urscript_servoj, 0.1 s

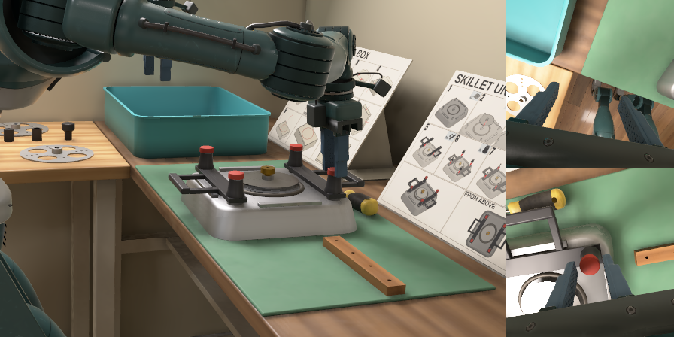R joints 78 34 -82 85 -105 87 -123, 541 -174 914, 10 -1 -99, -12 -99 0, 35. L joints 104 67 -98 116 -83 92 -132, 401 296 1012, 1 0 -100, 0 -100 0, 80. Torso joints 401. Base. Camera -225 -1227 1241, 48 84 -25, 87 -48 6
servoj([1.3603, 0.5997, -1.4274, 1.4832, -1.8302, 1.5240, -2.1464]) # right
rq_move(174) # right
servoj([1.8135, 1.1716, -1.7090, 2.0176, -1.4517, 1.6007, -2.3000]) # left
rq_move(69) # left
set_torso([0.401])
set_base([0.000, 0.000, 0.0000])

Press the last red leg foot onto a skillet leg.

servoj([1.3751, 0.6051, -1.4200, 1.4994, -1.8186, 1.5436, -2.1389]) # right
